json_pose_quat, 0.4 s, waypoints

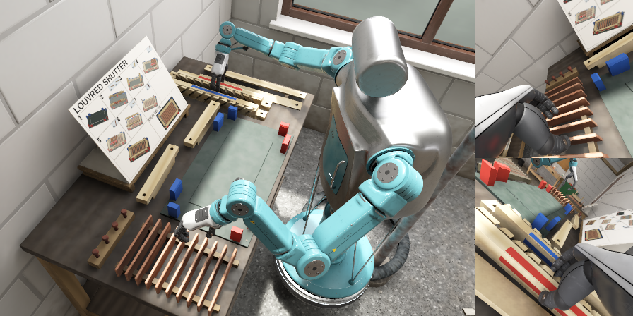R 507 -478 31, 0 0 -100, 42 91 0, 35, tips 15 21 125, 21 71 125, 4 71 125. L 591 276 122, 0 0 -100, -100 0 0, 45, tips 15 -17 124, 21 -77 125, 4 -77 126. Base. Camera 573 779 1040, -9 -64 -76, -100 6 7
{"right": {"position": [0.507, -0.478, 0.031], "rotation": [0.001, -0.216, -0.976, -0.001], "gripper": 0.035, "thumb": [0.015, 0.021, 0.125], "index": [0.021, 0.071, 0.125], "middle": [0.004, 0.071, 0.125]}, "left": {"position": [0.591, 0.276, 0.122], "rotation": [0.000, -0.707, 0.707, 0.000], "gripper": 0.045, "thumb": [0.015, -0.017, 0.124], "index": [0.021, -0.077, 0.125], "middle": [0.004, -0.077, 0.126]}, "base": [0.000, 0.000, 0.000]}

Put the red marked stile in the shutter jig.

{"right": {"position": [0.507, -0.479, 0.035], "rotation": [0.001, -0.216, -0.976, 0.000], "gripper": 0.019, "thumb": [0.016, 0.035, 0.122], "index": [0.021, 0.063, 0.124], "middle": [0.004, 0.070, 0.124]}, "left": {"thumb": [0.015, -0.016, 0.124]}}
